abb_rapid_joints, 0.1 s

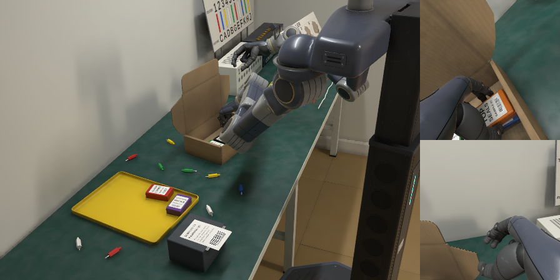R joints 59 41 -45 88 71 -62 15, 589 -257 237, 24 72 -65, 97 -16 18, 32, tips 15 23 125, 24 70 126, 6 70 125, -10 40 66, -22 39 59. L joints -14 46 -58 66 4 -79 69, 520 -110 43, 0 0 -100, -100 -3 0, 50, tips 16 -19 124, 23 -90 128, 6 -78 126, -10 -42 56, -22 -42 51. Torso joints 592. Base. Camera -379 1111 858, 56 -67 -50, -79 -62 -5
T_ROB_R: MoveAbsJ [58.6,41.0,-45.2,87.8,71.1,-62.3,14.7], vmax, fine, tool0;
T_ROB_R: g_MoveTo 31.6;
T_ROB_R: Set_thumb [15.3,23.4,124.9];
T_ROB_R: Set_index [23.9,70.1,125.7];
T_ROB_R: Set_middle [6.2,69.8,125.3];
T_ROB_R: Set_ring [-9.7,40.0,66.0];
T_ROB_R: Set_little [-21.6,39.4,59.5];
T_ROB_L: MoveAbsJ [-13.7,46.2,-58.1,65.6,3.7,-78.9,68.9], vmax, fine, tool0;
T_ROB_L: g_MoveTo 50.1;
T_ROB_L: Set_thumb [16.0,-18.6,124.2];
T_ROB_L: Set_index [23.4,-89.7,128.1];
T_ROB_L: Set_middle [6.3,-77.8,125.5];
T_ROB_L: Set_ring [-9.9,-42.4,56.0];
T_ROB_L: Set_little [-21.8,-42.1,50.9];
Set_torso [592.5];
Set_base [0.0,0.0,0.0];

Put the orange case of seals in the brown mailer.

T_ROB_R: g_MoveTo 31.7;
T_ROB_R: Set_thumb [15.0,23.3,125.0];
T_ROB_R: Set_index [23.9,70.2,125.7];
T_ROB_R: Set_middle [6.0,70.2,125.6];
T_ROB_R: Set_ring [-9.7,39.9,66.0];
T_ROB_R: Set_little [-21.4,39.4,58.9];
T_ROB_L: MoveAbsJ [-13.6,46.1,-58.1,65.7,3.7,-79.0,68.8], vmax, fine, tool0;
T_ROB_L: g_MoveTo 35.1;
T_ROB_L: Set_thumb [15.0,-26.6,123.3];
T_ROB_L: Set_middle [6.3,-69.8,123.5];
T_ROB_L: Set_ring [-10.0,-42.6,55.8];
T_ROB_L: Set_little [-21.2,-41.2,51.4];
